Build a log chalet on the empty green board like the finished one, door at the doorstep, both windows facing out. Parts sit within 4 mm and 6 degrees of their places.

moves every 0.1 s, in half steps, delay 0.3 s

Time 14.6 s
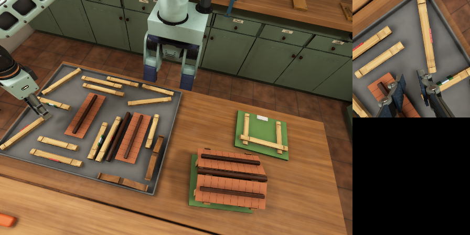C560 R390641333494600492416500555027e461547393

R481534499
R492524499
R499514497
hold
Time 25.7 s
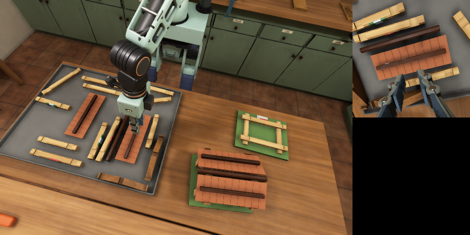C560 R474639321495600492524509597027e522527392

R369500484e419540476
R369500484496500500500e416548479
R373506484e410554483
R377512485496498499500e406564486
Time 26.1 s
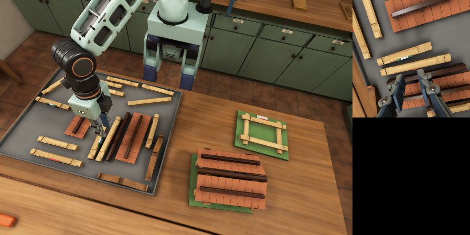C560 R446640318496599491524510596027e503533386

R394518485e413566491
R411526486
R434532487
R459540490
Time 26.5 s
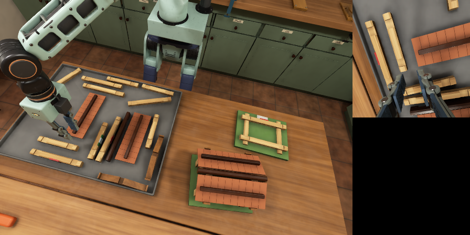C560 R419641315497599489523511597027e484546382

R480536492
R491526494
R500514496
hold
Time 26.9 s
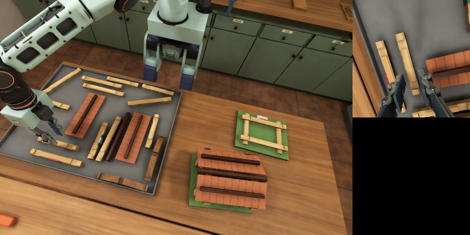C560 R406649313497599489523511597027e469560382

R501502498
hold
hold
R501514498
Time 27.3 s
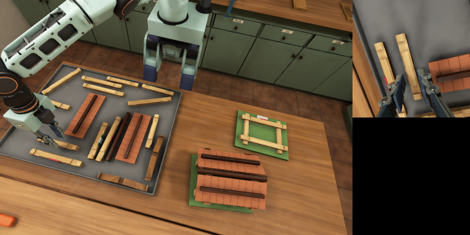C560 R406652312497599489523512597027e468563381

R499528497
R500538496
R500534496
R499522497
R498508499
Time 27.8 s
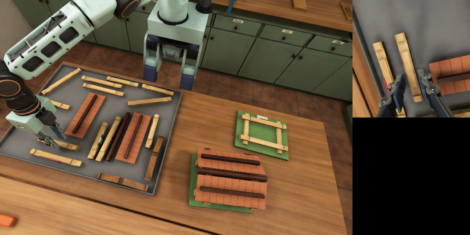C560 R406655312496599489523512597027e468565381

hold
hold
R500500500498500499473
hold
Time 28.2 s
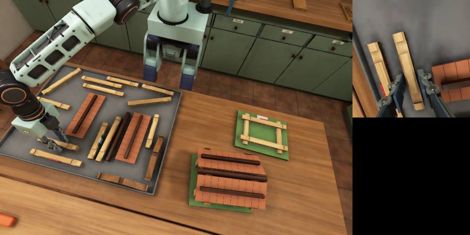C560 R406660311497599489523512597027e467569381

hold
hold
hold
hold
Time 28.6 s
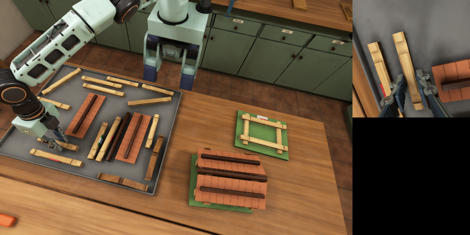C560 R406660311497599488523513596019e467568381

R500496500
R500478500
R502456501
R504432500
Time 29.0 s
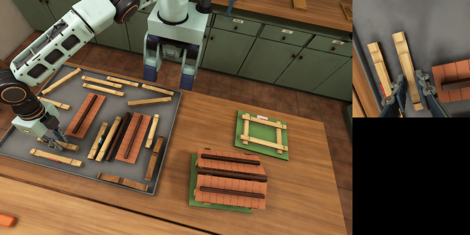C560 R406660311497599488523513596019e467568381

R511416500
R525398502502494501500
R543390504502488501500
R569396506502484501500
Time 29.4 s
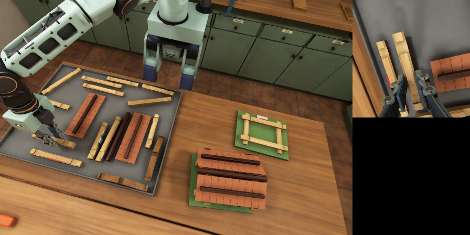C560 R406649311497599487523513596019e468563382

R591414509502482501500e576416515
R611442508502480501500e586424517
R621464510503478499500e586432522
R625484511501478498500
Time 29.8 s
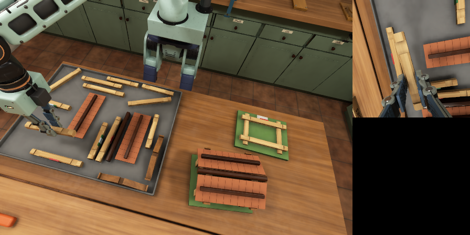C560 R417627312497599487514513598019e477546384

R629496511501476498500
R629500511503476499500
R632500510503474499500
R629500511503472499500
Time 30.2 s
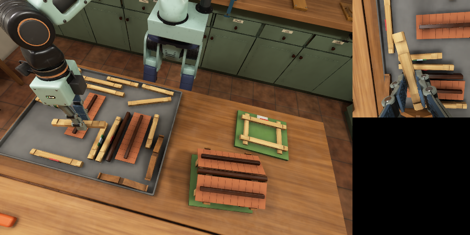C560 R443620314499599487499513599019e495530389

R629500511500472500500
R629500511500472500500
R629500511501470498500e551482529
R627500510501470498500
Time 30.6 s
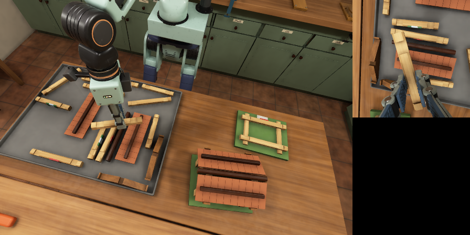C560 R471620316502599488479512597019e509522396

R627500510503470499500
R629500511502470501500
R629500511500470500500
R629500511501470498500
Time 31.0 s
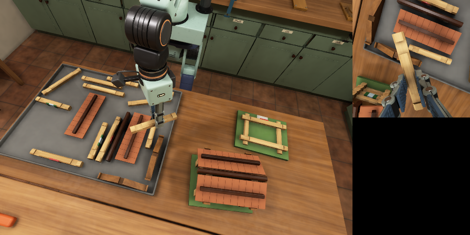C560 R499620318504599488458512590019e520517403

R627498510501470498500
R629500511501470498500
R631500512501472498500
R627500510500472500500
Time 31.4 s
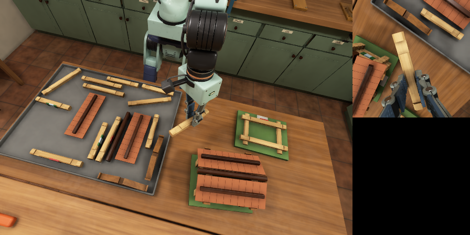C560 R527620320506599490439512578019e528515407

R627500510500472500500e546518503
R627500510499474497500e547522502
R629500511499474497500
R627500510500474500500
